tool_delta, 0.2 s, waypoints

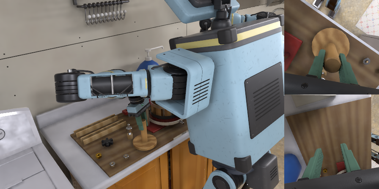R 346 414 1375, 0 100 -1, 64 -1 -77, 38. L -39 566 898, 14 99 -7, -52 1 -85, 27. Base. Camera 679, -3 42 91, 100 8 0

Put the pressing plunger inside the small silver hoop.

R500501500500500500500 L504497477499500499475 B500500500
